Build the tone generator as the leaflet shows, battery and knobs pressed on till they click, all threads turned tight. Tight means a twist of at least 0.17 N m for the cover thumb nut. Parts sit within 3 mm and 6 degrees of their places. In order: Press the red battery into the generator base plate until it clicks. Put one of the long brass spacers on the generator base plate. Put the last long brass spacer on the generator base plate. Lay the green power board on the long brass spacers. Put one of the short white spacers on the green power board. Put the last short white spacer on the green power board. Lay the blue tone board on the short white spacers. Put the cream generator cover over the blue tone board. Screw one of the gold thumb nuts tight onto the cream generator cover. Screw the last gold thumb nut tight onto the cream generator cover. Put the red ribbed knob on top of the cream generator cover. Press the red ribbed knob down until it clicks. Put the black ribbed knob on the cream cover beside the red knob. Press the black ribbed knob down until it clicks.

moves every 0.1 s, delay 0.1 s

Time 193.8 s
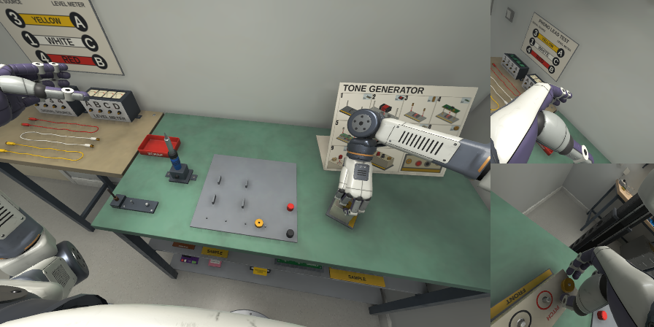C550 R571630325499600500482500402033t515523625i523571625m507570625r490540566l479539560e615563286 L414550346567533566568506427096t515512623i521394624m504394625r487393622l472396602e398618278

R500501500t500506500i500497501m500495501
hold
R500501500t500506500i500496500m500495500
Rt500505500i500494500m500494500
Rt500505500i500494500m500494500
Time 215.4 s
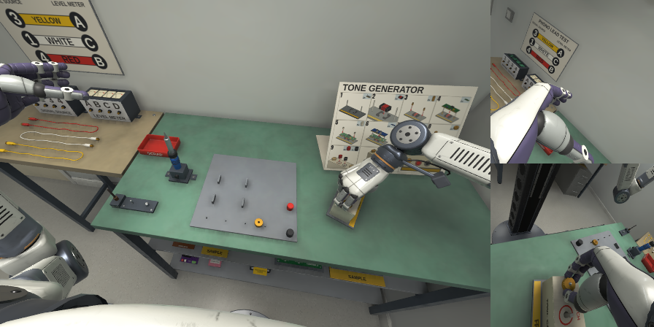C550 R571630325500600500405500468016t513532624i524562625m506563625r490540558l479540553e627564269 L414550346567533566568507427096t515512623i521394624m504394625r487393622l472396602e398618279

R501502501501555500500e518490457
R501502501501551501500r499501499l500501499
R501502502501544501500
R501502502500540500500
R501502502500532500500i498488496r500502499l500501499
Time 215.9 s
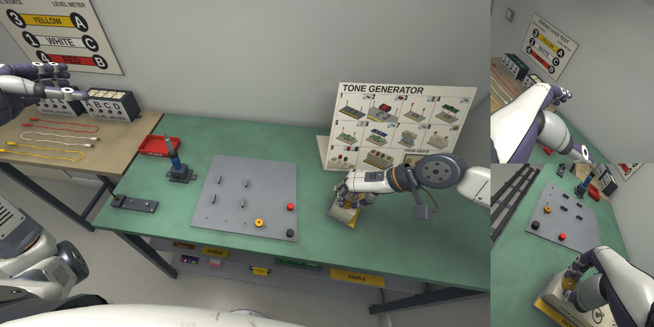C550 R571631325500600500414500552016t513532624i524562625m506563625r490542557l478541551e635561250 L414550346567533566568507427096t515512623i521394624m504394625r487393622l472396602e398618279

R501502502501525500500
R501502502501521500500
R502502503500520500500t508522491
R502502503500514501500
hold
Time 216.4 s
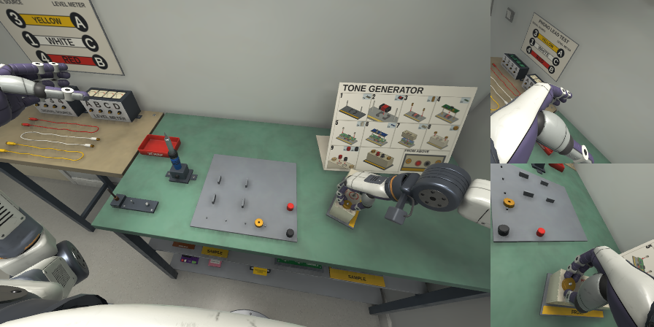C550 R571631324500600500442500581015t511532623i524561625m506563625r490543556l478542550e637560245 L414550346567533566568506427096t515512623i521394624m504394625r487393622l472396602e398618279

hold
Rt510523492
hold
R502502502500504499500t510528489i497487496m499488495
R502502502500509499500t510529488i497487495m499487494
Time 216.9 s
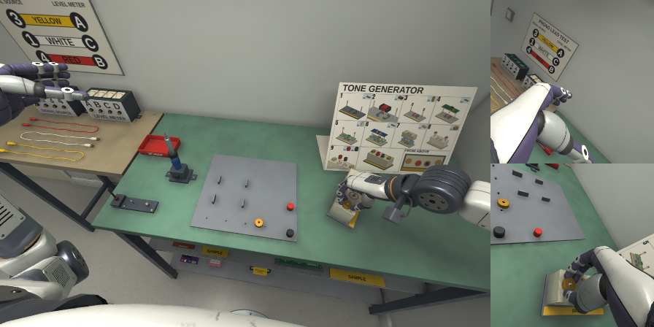C550 R571631324500600500444500583015t512532623i524561625m506563624r490543556l478542550e637560245 L414550346567533566568507427096t515512623i521394624m504394625r487393622l472396602e398618279

R502502502500514500500t510530488i497486495
R502502503500516500500
R502501503500516500500t511530487
R502502502500516500500e499501504
R502501502500514500500
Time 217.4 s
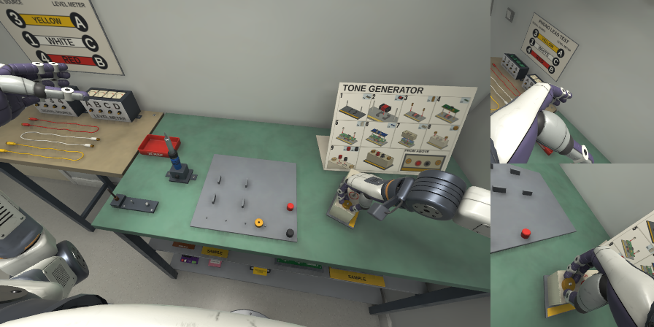C550 R571631324499600500465500594014t512532623i525560625m505562624r490543556l478542550e637561245 L414550346567533566568507427096t515512623i521394624m504394625r487393622l472396602e398618279

hold
hold
hold
R502502502500507499500
R502502502500513499500t513530487i496486494
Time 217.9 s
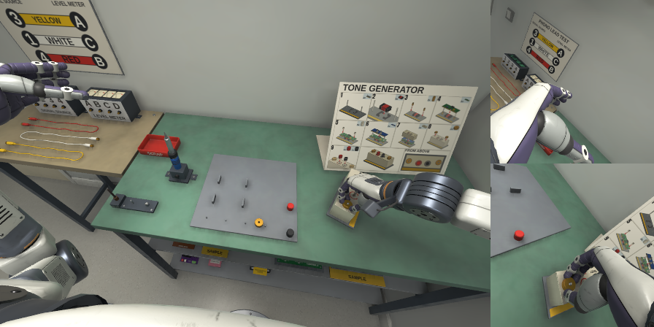C550 R571630324499600500474500596014t512532623i525560625m505562624r490543556l478542550e636561245 L414550346567533566568506427096t515512623i521394624m504394625r487393622l472396602e398618279

R502502502500516500500
R502501502500515500500
R503501502500510499500
hold
hold
